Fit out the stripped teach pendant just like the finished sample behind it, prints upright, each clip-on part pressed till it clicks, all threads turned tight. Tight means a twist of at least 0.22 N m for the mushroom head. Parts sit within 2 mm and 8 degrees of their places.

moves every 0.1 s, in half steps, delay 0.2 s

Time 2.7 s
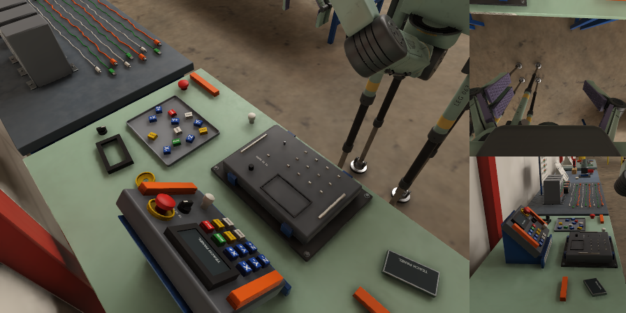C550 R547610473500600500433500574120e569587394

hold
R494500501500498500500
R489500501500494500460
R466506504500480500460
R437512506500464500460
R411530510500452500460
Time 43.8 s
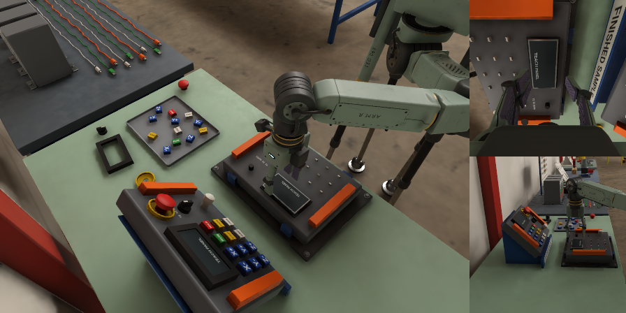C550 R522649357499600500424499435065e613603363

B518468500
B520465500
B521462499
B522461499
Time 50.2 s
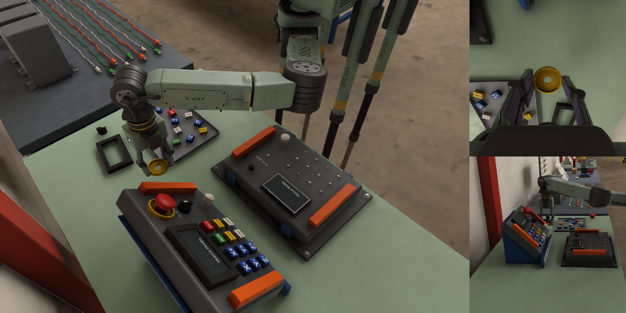C550 R448655377499600499424499435052e537606389

R614500500
R614502497
R615502499
R612500499
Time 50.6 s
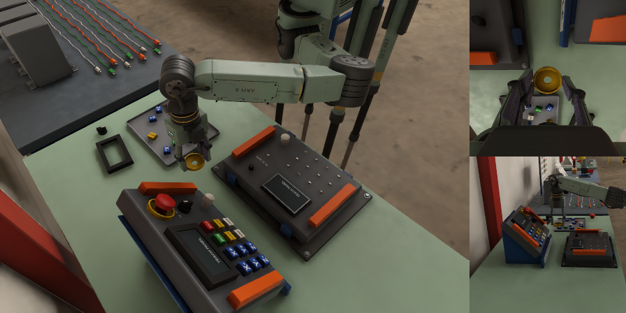C550 R470652377499600499424499435052e562604390

R602500499
R587502499
R561502500
R538500500
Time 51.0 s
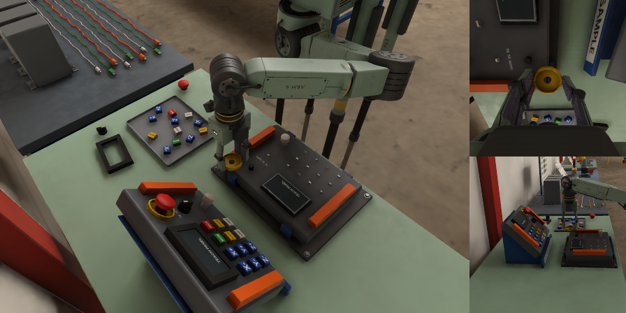C550 R494652377499600499424499435052e584606397

R518504499
R507508501
R500508500
R500508500
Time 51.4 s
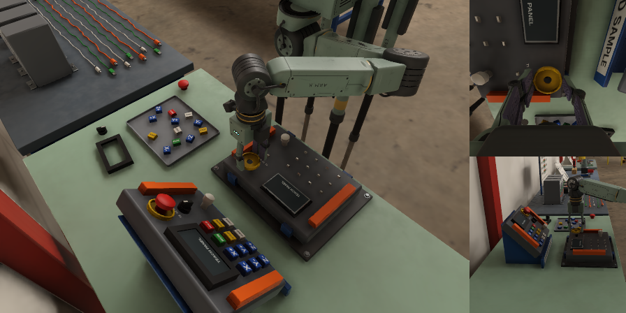C550 R506652377500600500424500435052e592608400

R500506500
hold
hold
R503504500
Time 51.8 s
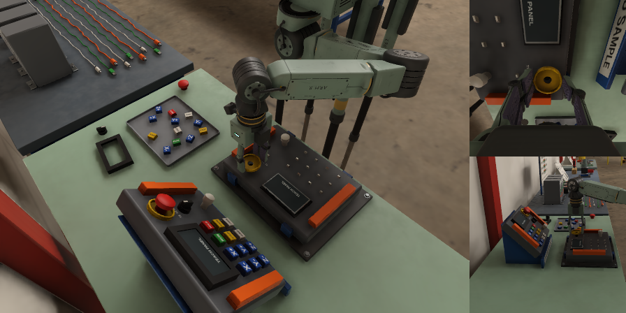C550 R506654377500600500424500435052e592608400

R503508500
R503510500
R500510500
R500510500
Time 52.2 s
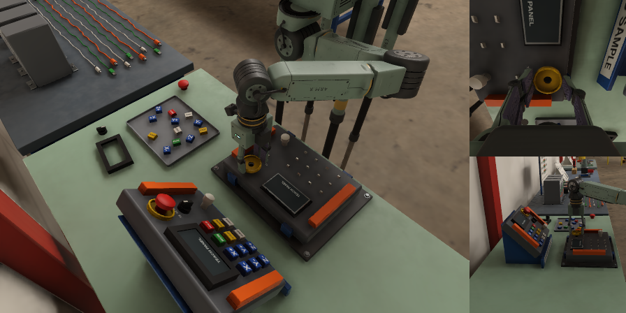C550 R507655377500600500424500435052e593609401

R500510500
R500510500
R500510500
R500510500
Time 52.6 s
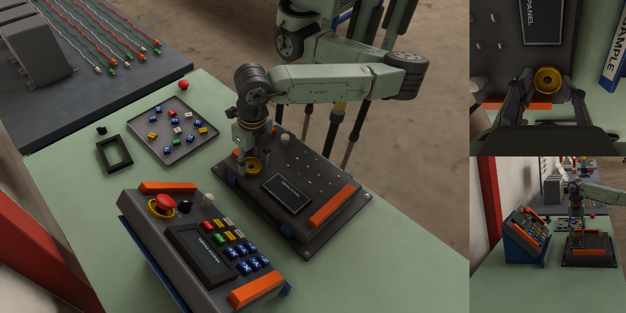C550 R507658377500600500424500435052e593610400

R500508500
hold
hold
R500502500500500500510
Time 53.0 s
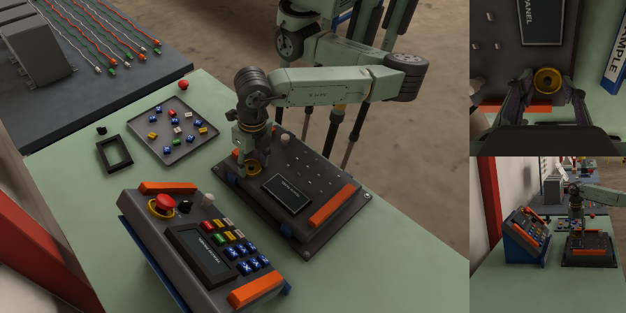C550 R507659376500600500424500435052e593611400

R500502500500500500509
hold
hold
hold
hold
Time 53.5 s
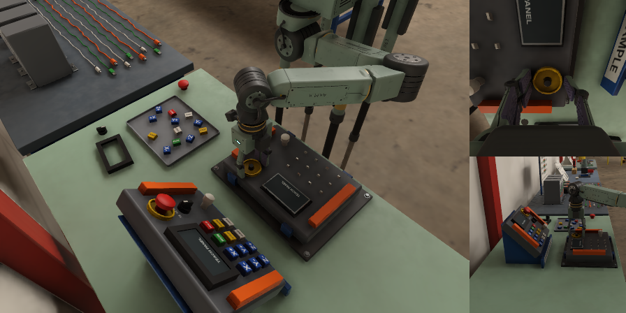C550 R507660376500600500424500435061e593611400

R500480500
R499462502500500500463
R494458505500498500500
R480466510500496500500
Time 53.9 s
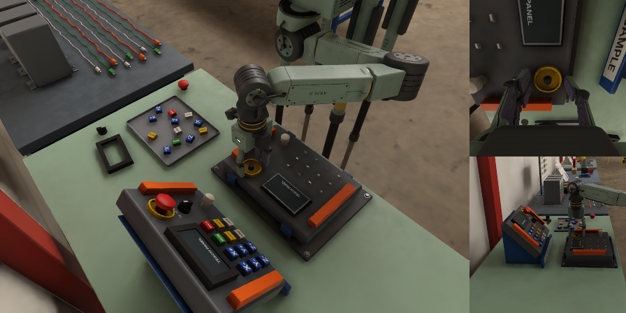C550 R507657376500600500424500435061e593610400

R452480526500494500500
R424494542500490500500
R403500553500486500500
R389500561500484500500
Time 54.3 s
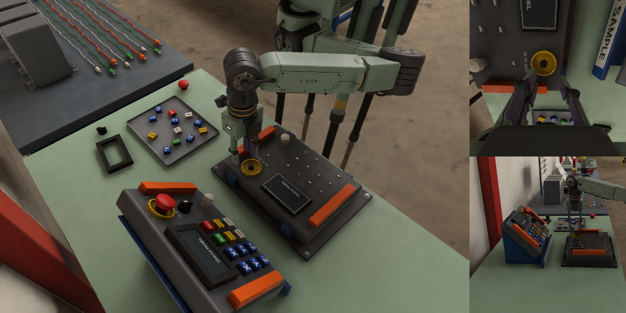C550 R499651381500600500426500432035e588606399

R385500563500484500500
R384500564500484500500
R383500566502484501500
R384500564500484503500
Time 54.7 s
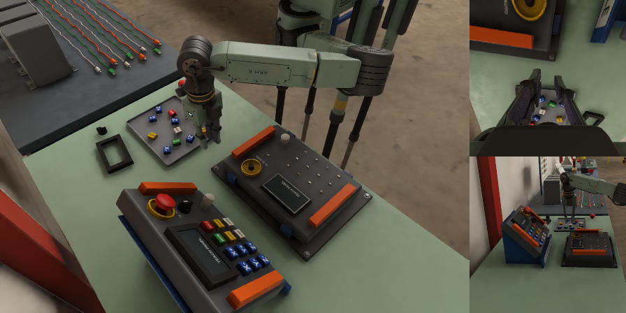C550 R478651392501600500434500425024e568600393

R384500564500484503500
R384500564499484502500
R396502558499484502500
R413510549500488503500
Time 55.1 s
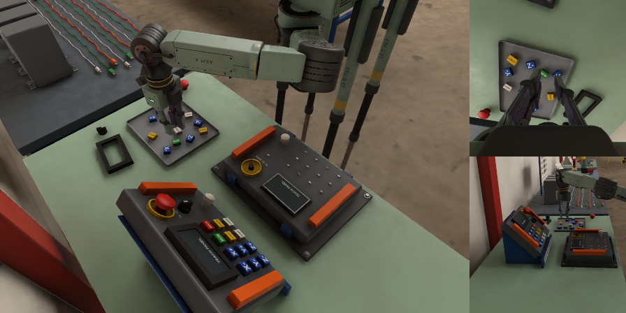C550 R453651406501600500443501418024e541596392

R439530533500492503500
R462552519500494503500
R481556508
R493546502
